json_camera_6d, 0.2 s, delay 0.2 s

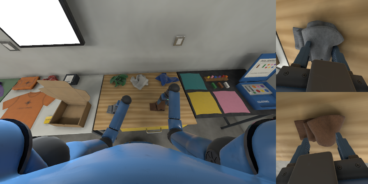R 225 99 851, -17 56 81, 98 5 18, 68. L -178 155 870, -41 42 81, 88 42 23, 55. Base. Head 0 56. Camera 1642, 0 -56 -83
{"right": {"position": [0.225, 0.099, 0.851], "rotation": [-0.062, -0.827, 0.559, 0.983, 0.046, 0.178], "gripper": 0.068}, "left": {"position": [-0.178, 0.155, 0.870], "rotation": [0.245, -0.802, 0.545, 0.877, 0.423, 0.228], "gripper": 0.055}, "base": [0.000, 0.000, 0.000], "head": [0.001, 0.977]}

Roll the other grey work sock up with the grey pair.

{"right": {"position": [0.225, 0.099, 0.851], "rotation": [-0.062, -0.826, 0.560, 0.983, 0.046, 0.177], "gripper": 0.068}, "left": {"position": [-0.182, 0.155, 0.869], "rotation": [0.245, -0.802, 0.544, 0.877, 0.423, 0.228], "gripper": 0.039}, "base": [0.000, 0.000, 0.000], "head": [0.001, 0.977]}
